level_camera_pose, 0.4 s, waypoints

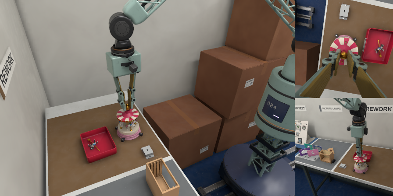R -91 499 725, 1 100 -1, -89 1 -46, 20. Camera 668, 0 54 84, 100 0 0
R477625431501600499411501454020

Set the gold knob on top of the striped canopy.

R477625432501600500401501517011
